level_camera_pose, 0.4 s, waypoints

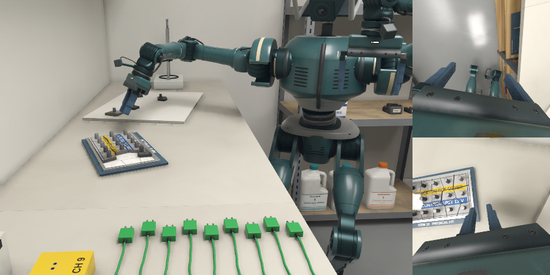R -272 306 1213, -42 87 -26, -51 1 86, 24. L 383 166 874, 0 100 0, -94 0 35, 110. Base. Camera 391, 0 31 95, 100 0 0
R432577553458587474449501586024 L596541468500600500406500535110 B500500500

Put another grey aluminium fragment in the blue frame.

R432577584459591500502500600024
